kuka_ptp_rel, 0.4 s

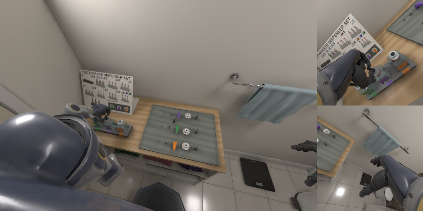R joints 50 34 -13 117 35 -115 -17, 411 -360 335, 0 0 -100, 100 9 0, 96, tips 15 -12 123, 21 106 124, 4 106 125, -13 107 122, -28 104 102. L joints 63 15 6 93 35 -88 -60, 335 517 147, 6 1 -100, -100 -7 -6, 5, tips 18 -31 106, 19 -58 108, 6 -43 68, -10 -41 61, -21 -40 56. Torso joints 714. Base. Head 26 50. Camera 102 34 771, 58 28 -77, 44 -90 0

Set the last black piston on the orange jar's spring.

R: PTP_REL {A1 -0.01, A2 0.02, A3 -0.01, A4 -0.08, A5 -0.02, A6 0.04, A7 -0.01}
L: PTP_REL {A1 -4.22, A2 -0.30, A3 -2.88, A4 4.39, A5 0.39, A6 -3.76, A7 2.55}
L: GRIP(12.0)
L: SET_thumb({thumb_x -0.2, thumb_y 1.5, thumb_z -0.1})
L: SET_index({index_x -0.9, index_y -6.1, index_z -0.2})
L: SET_middle({middle_x 0.0, middle_y 0.0, middle_z 4.0})
L: SET_ring({ring_x 0.3, ring_y 0.4, ring_z 3.2})
L: SET_little({little_x -0.7, little_y -0.1, little_z 3.1})
